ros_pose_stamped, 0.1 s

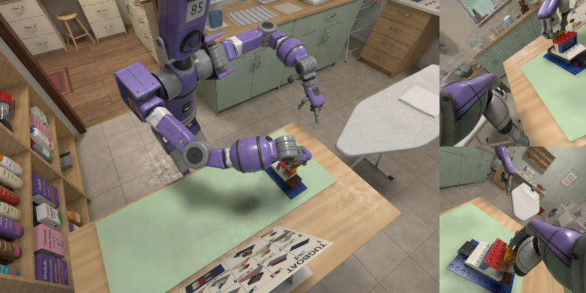R 587 101 992, 0 0 -100, 25 97 0, 26, tips 15 24 124, 24 64 126, 6 65 125, -10 44 56. L 479 390 1001, 0 0 -100, -98 22 0, 70, tips 15 11 123, 15 -105 124, 6 -43 74, -10 -40 66. Base. Camera 733 -429 1729, -45 42 -79, 71 71 -3
right_pose: {position: {x: 0.5872, y: 0.1005, z: 0.9923}, orientation: {x: -0.125, y: -0.992, z: 0.000, w: 0.001}}
right_gripper: {position: 0.0257}
right_thumb: {thumb_x: 0.0154, thumb_y: 0.0242, thumb_z: 0.1243}
right_index: {index_x: 0.0239, index_y: 0.0645, index_z: 0.1256}
right_middle: {middle_x: 0.0060, middle_y: 0.0653, middle_z: 0.1248}
right_ring: {ring_x: -0.0100, ring_y: 0.0435, ring_z: 0.0559}
left_pose: {position: {x: 0.4792, y: 0.3903, z: 1.0008}, orientation: {x: 0.626, y: -0.780, z: 0.000, w: 0.001}}
left_gripper: {position: 0.0702}
left_thumb: {thumb_x: 0.0151, thumb_y: 0.0108, thumb_z: 0.1230}
left_index: {index_x: 0.0153, index_y: -0.1053, index_z: 0.1238}
left_middle: {middle_x: 0.0060, middle_y: -0.0435, middle_z: 0.0742}
left_ring: {ring_x: -0.0103, ring_y: -0.0402, ring_z: 0.0664}
base: {forward: 0.0000, left: 0.0000, turn_left: 0.000}

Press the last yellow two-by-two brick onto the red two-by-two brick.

right_pose: {position: {x: 0.5880, y: 0.1010, z: 0.9913}, orientation: {x: -0.125, y: -0.992, z: -0.001, w: 0.000}}
right_gripper: {position: 0.0132}
right_thumb: {thumb_x: 0.0159, thumb_y: 0.0236, thumb_z: 0.1243}
right_ring: {ring_x: -0.0100, ring_y: 0.0436, ring_z: 0.0560}
left_pose: {position: {x: 0.4721, y: 0.3649, z: 1.0011}, orientation: {x: 0.626, y: -0.780, z: 0.000, w: 0.001}}
left_gripper: {position: 0.0510}
left_thumb: {thumb_x: 0.0152, thumb_y: -0.0043, thumb_z: 0.1227}
left_index: {index_x: 0.0154, index_y: -0.0937, index_z: 0.1250}
left_middle: {middle_x: 0.0060, middle_y: -0.0440, middle_z: 0.0742}
left_ring: {ring_x: -0.0103, ring_y: -0.0402, ring_z: 0.0663}
